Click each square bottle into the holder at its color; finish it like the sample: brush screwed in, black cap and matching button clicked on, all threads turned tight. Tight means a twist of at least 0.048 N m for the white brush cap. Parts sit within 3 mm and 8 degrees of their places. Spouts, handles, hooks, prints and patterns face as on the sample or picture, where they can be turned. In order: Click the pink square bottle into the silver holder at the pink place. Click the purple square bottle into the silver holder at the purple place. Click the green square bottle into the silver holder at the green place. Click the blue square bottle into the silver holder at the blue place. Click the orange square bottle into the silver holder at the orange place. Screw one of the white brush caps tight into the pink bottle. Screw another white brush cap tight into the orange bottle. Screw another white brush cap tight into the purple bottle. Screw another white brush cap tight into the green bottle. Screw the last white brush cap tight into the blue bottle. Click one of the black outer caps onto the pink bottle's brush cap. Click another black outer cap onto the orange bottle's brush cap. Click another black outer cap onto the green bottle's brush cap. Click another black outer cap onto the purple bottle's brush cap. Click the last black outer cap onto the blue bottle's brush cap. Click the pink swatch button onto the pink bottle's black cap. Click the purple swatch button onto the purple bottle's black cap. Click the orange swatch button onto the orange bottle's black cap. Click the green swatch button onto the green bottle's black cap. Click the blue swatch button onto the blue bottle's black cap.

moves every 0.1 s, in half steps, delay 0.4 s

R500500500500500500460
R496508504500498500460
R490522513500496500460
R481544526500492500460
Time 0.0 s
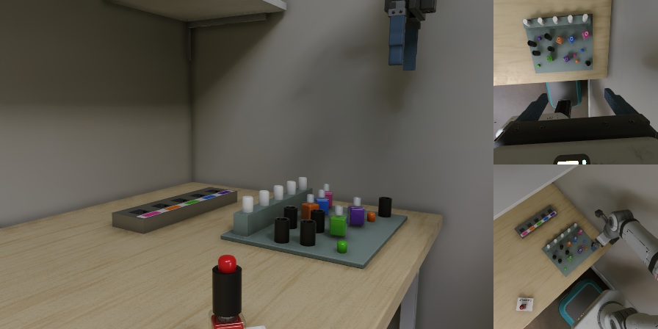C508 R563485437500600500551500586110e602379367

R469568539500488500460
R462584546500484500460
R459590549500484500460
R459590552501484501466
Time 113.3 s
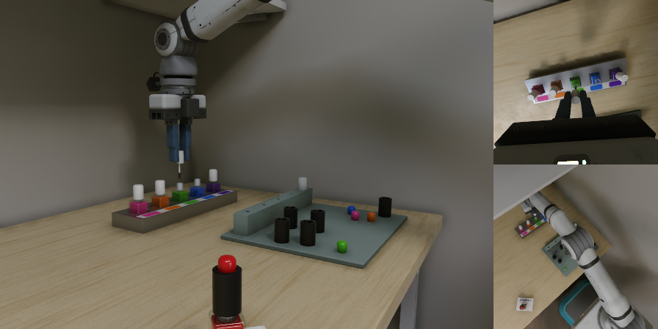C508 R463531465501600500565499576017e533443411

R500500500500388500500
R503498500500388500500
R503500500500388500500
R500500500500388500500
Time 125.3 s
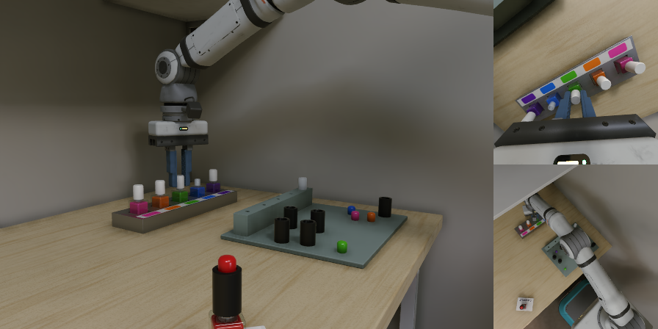C508 R463544465501600499416500445018e531450413

R499500499501612501500
R499502499500614500500
R499502499500612500500
R497502497500612500500
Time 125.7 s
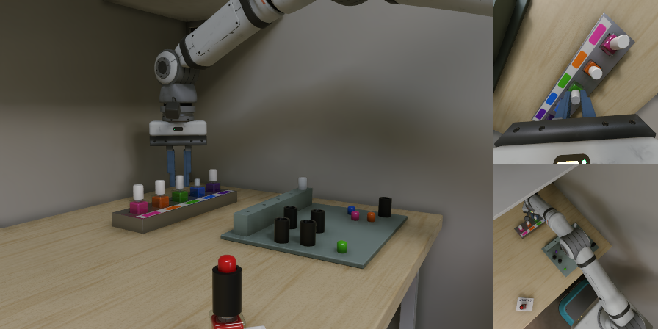C508 R463544465501600500400501496018e531451413

R496502499501614499500
R496502499501614499500
R496502499501612501500
R496502499501612501500
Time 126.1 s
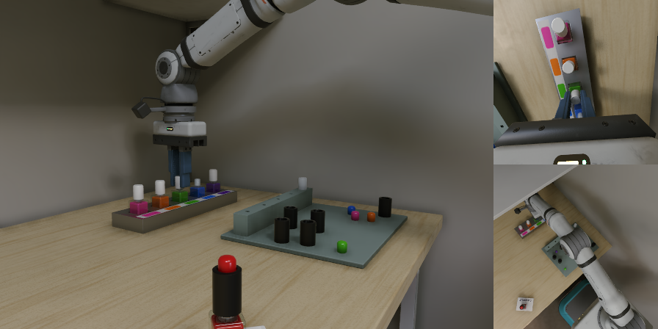C508 R463544465501600500429501571018e531451413

R496502502501614501500
R496502502501614501500
R496502502501612501500
R496502502501612501500
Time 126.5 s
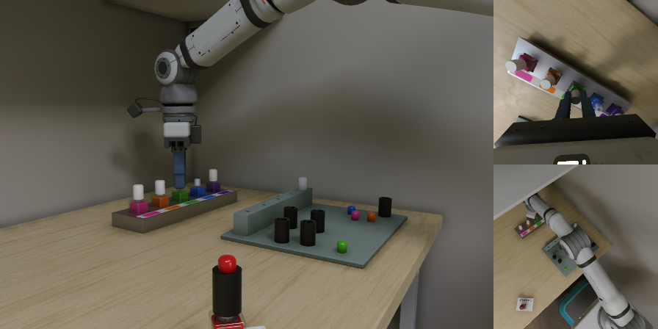C508 R463544465502600500494500600018e531451413

R497502503501614501500
R497502503501614501500
R497502503500614500500
R497502503501612499500
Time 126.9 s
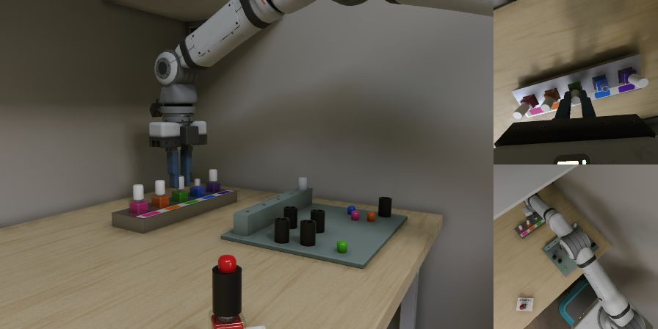C508 R463544465502600499577499564018e531451413

R497502503503612500500
R500502503503612500500
R500502503501604501500
R497502500500594500500
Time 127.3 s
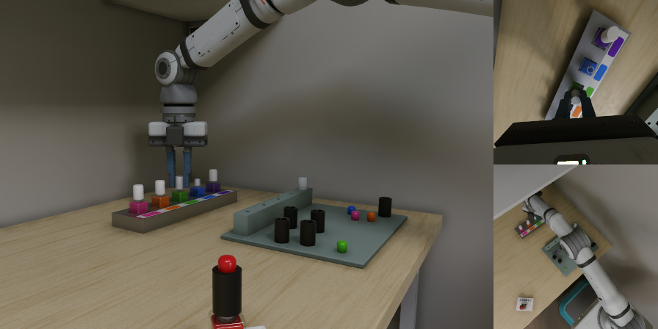C508 R463544465501600499599499486018e531451413

R497502500500584500500
R497502500500578500500
R499502501500566500500
R501502501500552500500
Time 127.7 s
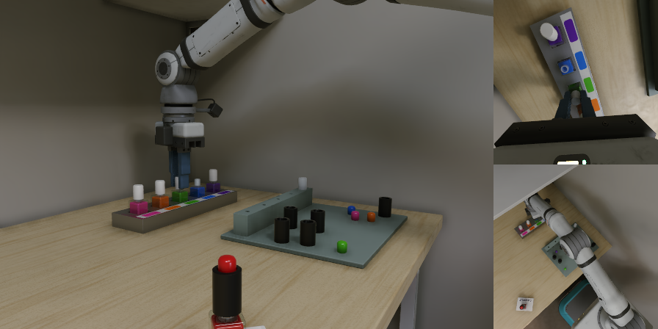C508 R463544465501600499561499421018e531451413

R501502501500530500500
hold
hold
R500500500500500500505
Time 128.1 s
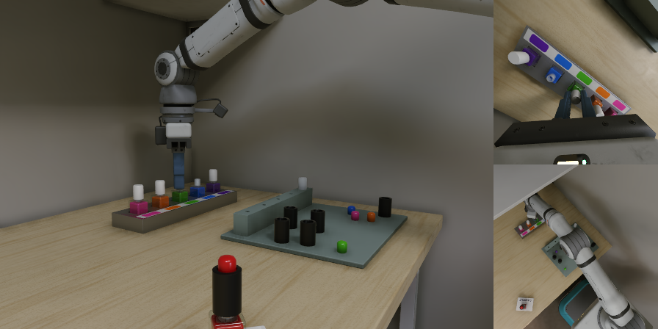C508 R462544465501600499513499401018e531451413

hold
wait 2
R500500500500500500510
R500500500500500500509
hold
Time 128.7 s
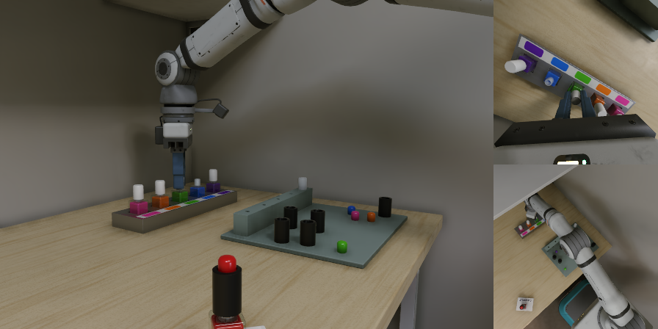C508 R463544465501600499505499400017e531451413

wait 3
R500498500
R500486500
R500472500
R507462501500498500500
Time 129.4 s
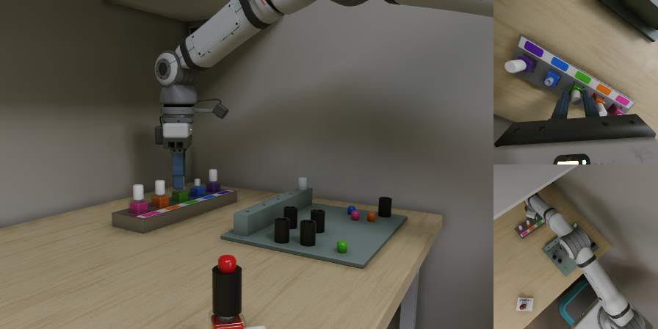C508 R463544465501600499505499400026e531451413

R518462501500494500500
R544474506500484500500
R570490511500472500500
R585500512500464500500
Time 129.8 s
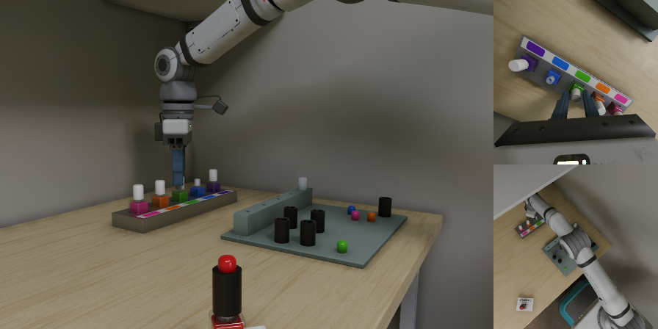C508 R462541465501600499505499400026e532449413

R591502512500460500500
R591502512500460500500
R590502513500462500500
R590502513500462500500
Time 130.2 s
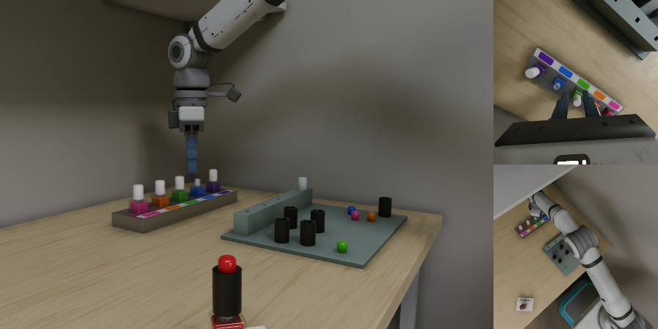C508 R471536466501600499517499401026e537439413

R590502513500462500500
R590502513501462499500
R590504513501462499500
R591504512499462499500
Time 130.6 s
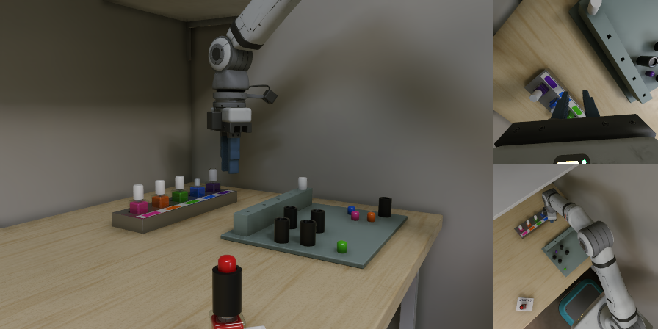C508 R491537469500600499544499410026e547427415

R590502513499462499500
R572502511500468500500
R551502507500476500500
R527500503
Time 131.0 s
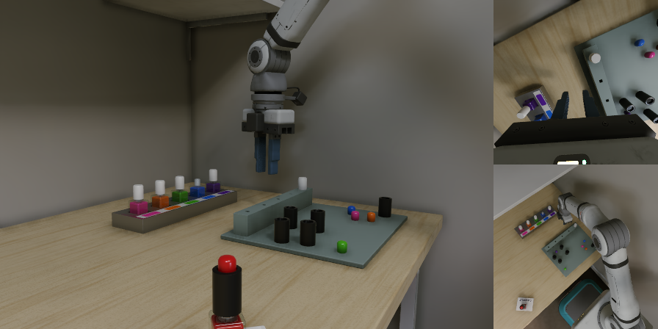C508 R507537471500600500565500424026e556419417

R510500501
hold
hold
hold
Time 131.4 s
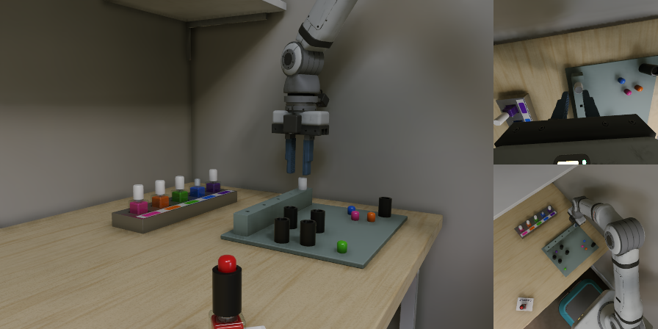C508 R524538474500600500582500443026e564415419

R500498500500498500500
R500504500
R500516500501500499500
R500528500
R497532500
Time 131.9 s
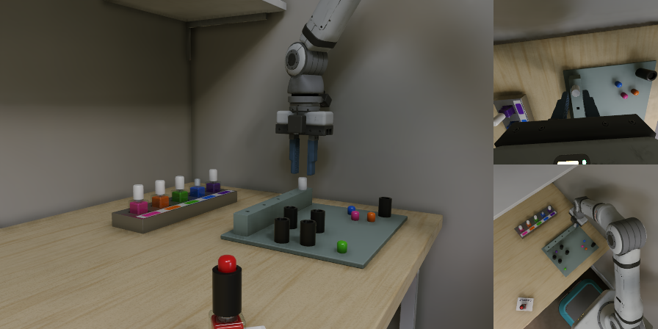C508 R527538474500600499584500446026e565414419

R500528500
R500516500
hold
hold
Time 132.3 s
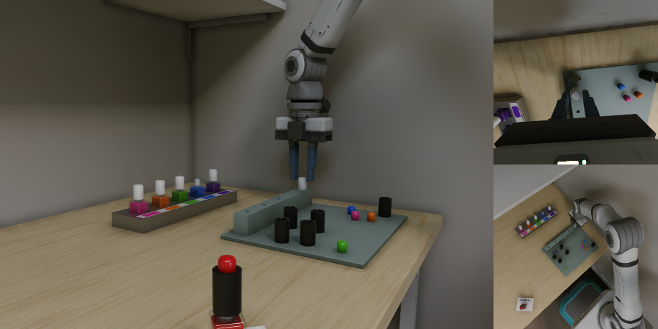C508 R526542474501600500584499446026e564416420

R500498500500500500474
hold
hold
hold
hold
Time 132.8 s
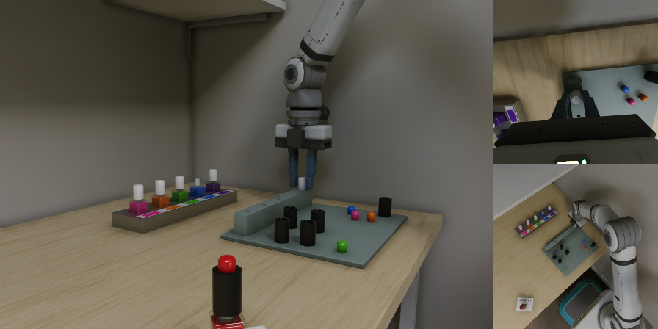C508 R526545474501600500584499446026e562418421

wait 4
R501484499
R501466499
R500450500
R497448500500498500500
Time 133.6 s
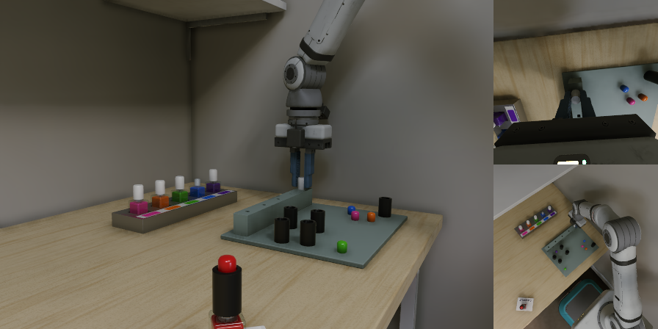C508 R526545474501600500584499446017e563418421

R479462502500490500500
R458480501500482500500
R434492503500472500500
R419496504500466500500
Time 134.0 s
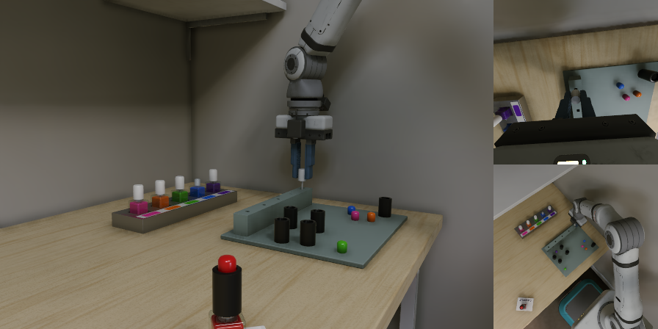C508 R526539474501600500584499446017e564415419

R415494502500462500500
R414494504499462501500
R414494504499462501500
R414494504500462500500
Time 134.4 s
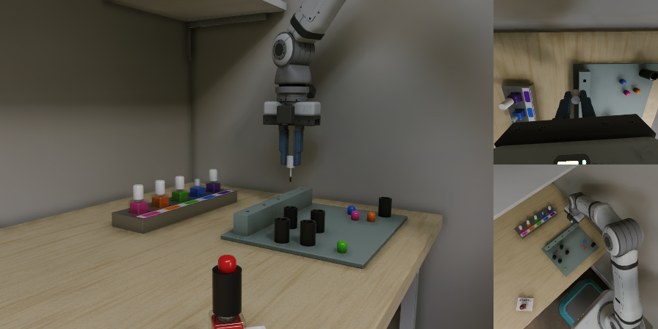C508 R518533474501600500590499457017e561415417

R412494502500462500500
R414494501500464500500
R417494504500464500500
R418494505500464500500
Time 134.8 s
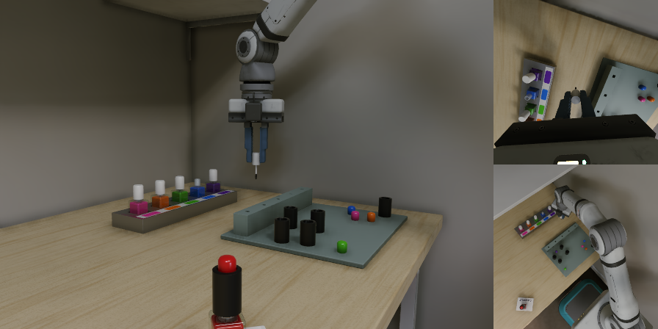C508 R499532475501600499599499484017e552423417

R434494503500470503500
R456496503500476503500
R479496502500460500500
R493500499500436500500
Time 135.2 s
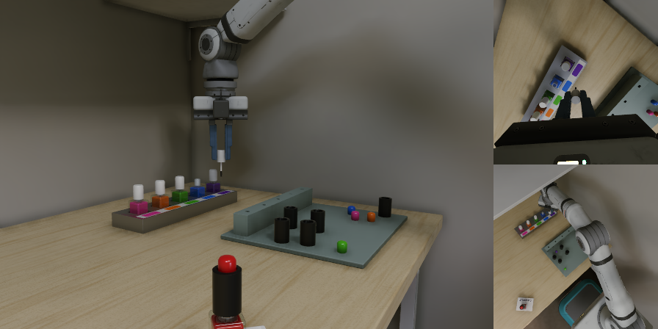C508 R481531476502600500599498512017e542435417

R499500499500412500500
R503498500500398500500
R501498501499390501500
R500500500499388501500
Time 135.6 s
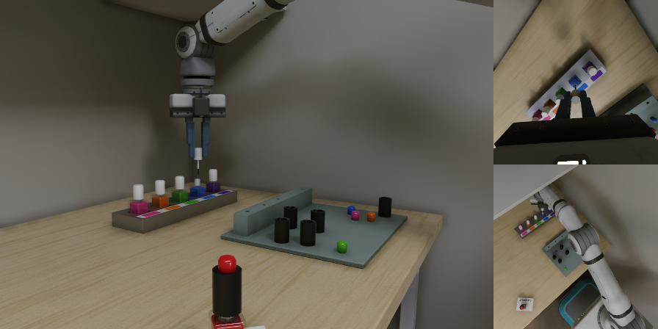C508 R471530477501600500593499537017e537446418

R500500500500388500500
R500500500500388500500
R500500500500388500500
R500498500500390500500
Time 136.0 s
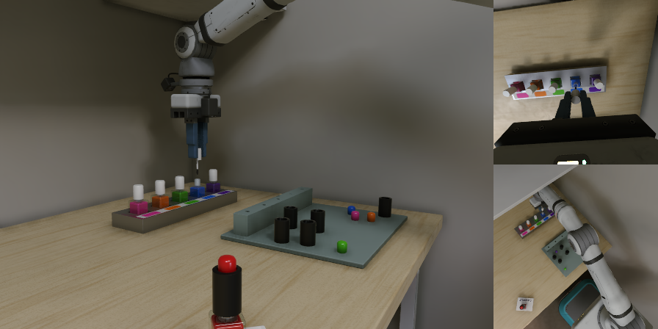C508 R470530477501600499546500589017e537445418

R500498500500390500500
R500500500500388500500
R500500500500388500500
R501500499499390501500
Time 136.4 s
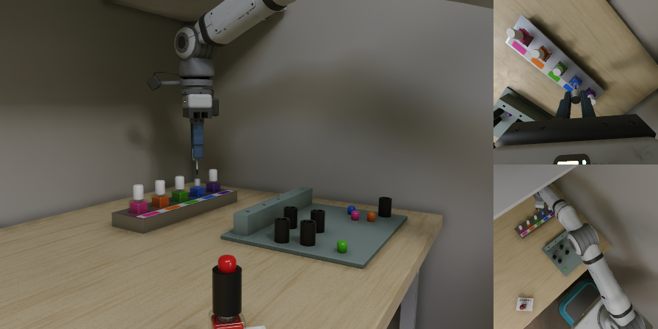C508 R470530477501600499465501594017e537446418

R501498499499404501500
R501498501500422500500
R500498500500454500500
hold
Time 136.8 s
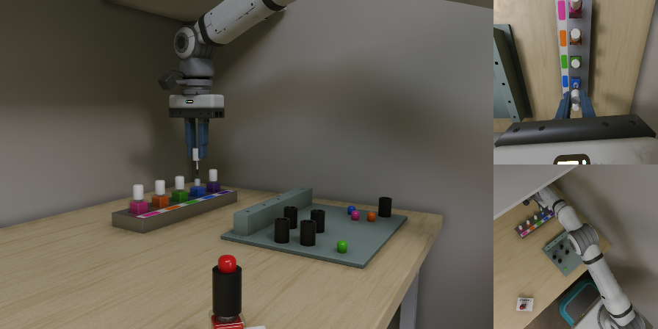C508 R470530477501600500407501538017e537446418

R500500500500498500500
hold
R500502500
R500508500
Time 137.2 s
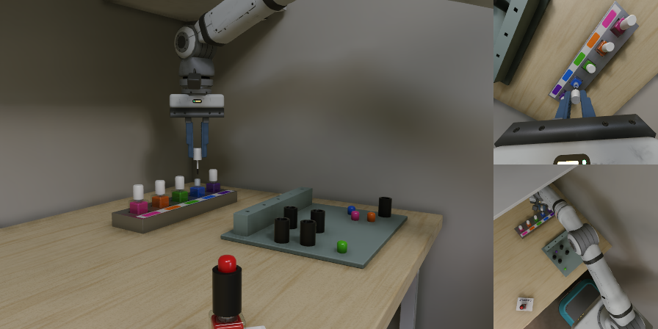C508 R470530477501600499402501482017e537445418

R499518501
R499534501
R501544501
R501536501
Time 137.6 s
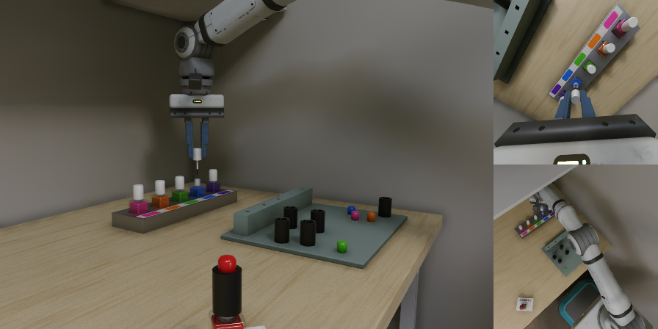C508 R470530477501600499402501481017e537446418

R500524500
R500512500
R501506499
R501504499
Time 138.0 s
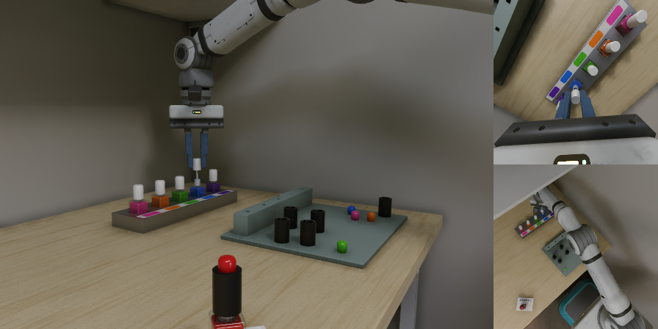C508 R470537477501600499402501481017e536449419

R500504500
hold
R500502500
hold
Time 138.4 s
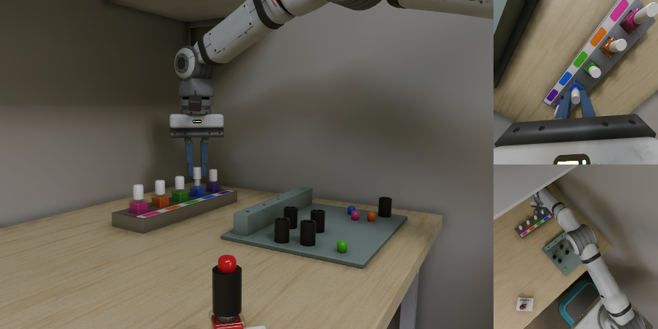C508 R470541477501600499402501481017e536451419

hold
hold
R500508500500500500505
R500516500500506500500
